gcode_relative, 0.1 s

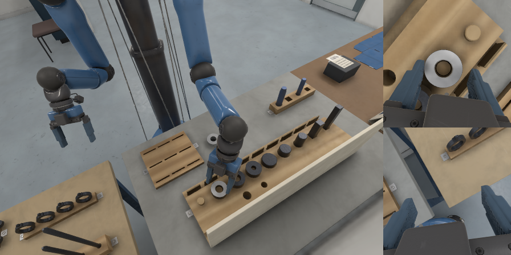R 416 -261 205, 50 0 -87, 0 -100 0, 94. L 628 207 96, 31 -26 -92, -64 -77 0, 64. Base. Camera 886 148 760, -62 0 -79, 15 98 -11

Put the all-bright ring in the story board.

T2 G91 G1 X-19.1 Y2.7 Z4.4 A0.8 B0.9 C0.0 S74.7
